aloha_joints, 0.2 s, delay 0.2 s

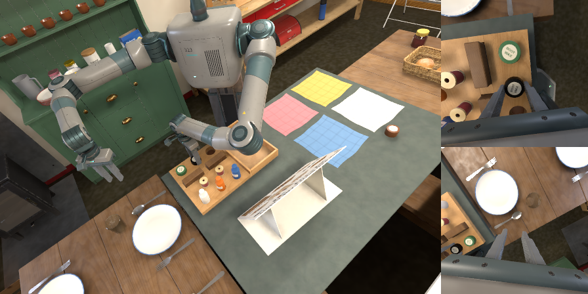R joints 87 54 -91 102 -93 87 -144, 604 -346 218, 1 0 -100, 19 -98 0, 41. L joints 70 1 -105 113 65 -84 77, 356 -99 45, 0 0 -100, -63 -78 0, 52. Torso joints 793. Base. Camera 1026 367 985, -60 -28 -75, -21 96 -19
[1.221, 0.020, -1.839, 1.968, 1.138, -1.467, 1.339, 0.41, 1.526, 0.951, -1.584, 1.776, -1.615, 1.522, -2.505, 0.32, 0.793, 0.000, 0.000, 0.000]

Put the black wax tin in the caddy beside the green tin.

[1.221, 0.014, -1.841, 1.962, 1.144, -1.472, 1.338, 0.52, 1.526, 0.951, -1.584, 1.775, -1.615, 1.522, -2.506, 0.32, 0.793, 0.000, 0.000, 0.000]
